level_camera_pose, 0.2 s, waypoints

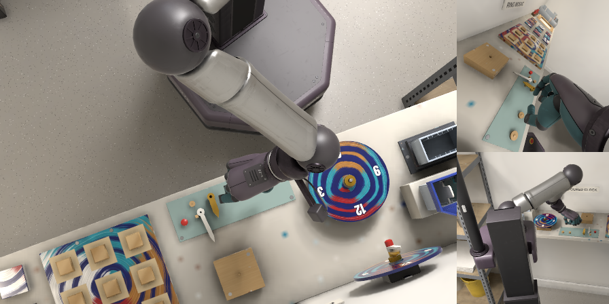R 41 1258 84, -4 100 -2, -94 -4 -33, 12, tips 17 28 106, 17 66 108, 6 44 74, -10 40 66, -21 39 60. Base. Camera 1320, 1 99 13, 100 -1 0
R510814271496600498406496467012t500500500i500500500m500500500r500500500l500500500 B500500500

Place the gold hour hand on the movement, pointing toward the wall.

R496817269495600497410494458013i499501499
